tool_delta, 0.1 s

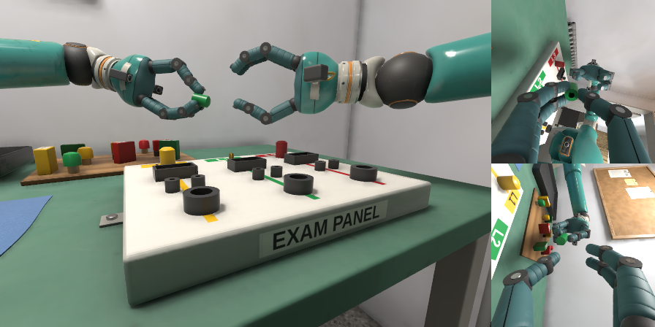R -5 -49 401, -96 -1 28, 0 -100 -1, 38, tips 0 -29 146, 12 27 147, -12 27 147. L -90 -33 415, 95 27 -19, 27 -96 2, 9, tips 0 14 145, 12 -12 147, -12 -13 146. Base. Head 14 12. Camera 101, 0 20 98, 100 0 0

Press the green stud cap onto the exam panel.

R501498507500500500501t500500500i500500500m500500500 L498503496487496503491t500491496i500508497m500508497 B500500500 E499500
